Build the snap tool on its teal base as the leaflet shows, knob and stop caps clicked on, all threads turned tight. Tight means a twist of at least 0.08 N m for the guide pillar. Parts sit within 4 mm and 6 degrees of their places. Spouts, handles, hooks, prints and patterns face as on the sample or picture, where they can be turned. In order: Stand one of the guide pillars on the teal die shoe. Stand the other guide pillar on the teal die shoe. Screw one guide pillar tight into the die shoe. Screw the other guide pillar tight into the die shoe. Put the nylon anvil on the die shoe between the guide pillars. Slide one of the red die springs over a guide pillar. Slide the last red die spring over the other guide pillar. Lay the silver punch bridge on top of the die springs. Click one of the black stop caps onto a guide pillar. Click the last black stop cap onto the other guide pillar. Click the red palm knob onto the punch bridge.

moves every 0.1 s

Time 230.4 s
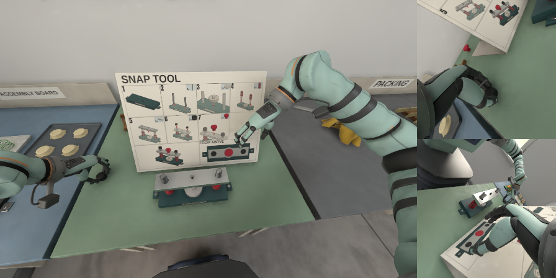C550 R535576316500600500407500463067t512499604i518579606m504579605e610557285 L419605301500600500460500408021t513478604i518444605m504444605e366545222

Li500507498m500504498
Lt501490497m500505498
Lt501490497i499507498m500506498
Lt501492498i499505499m500505499
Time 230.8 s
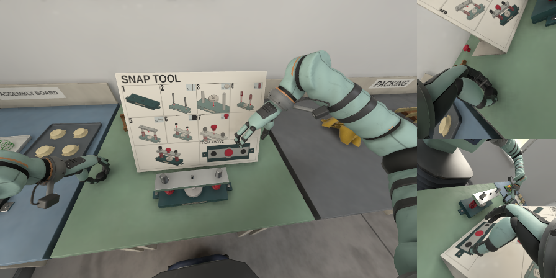C550 R535576316500600500407500463067t512499604i518579606m504579605e610557285 L419605301500600500460500408020t513477604i518445604m504444605e366545222

Lt500494498i500504499m500504499
hold
L501498499
L502491499500501500500t500493499
